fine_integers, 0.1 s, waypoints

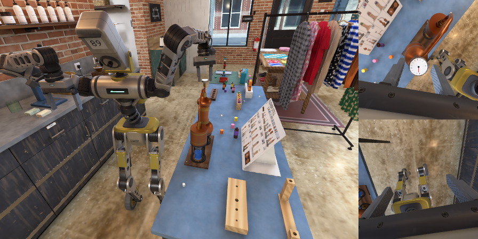R 314 -135 436, 0 0 -100, 0 -100 0, 110. L -37 449 443, 26 7 -96, 28 -96 0, 54. Base. Camera 910 436 751, -85 -13 -51, -12 99 -4
31443,-13475,43580,-31397,13,-12,11000,-3688,44879,44278,-30446,-4399,-4121,5373,0,0,0

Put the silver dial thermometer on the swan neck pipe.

31471,-13520,43510,-31402,16,-13,11000,-3729,44836,44222,-30473,-4251,-3941,5962,24,3,2
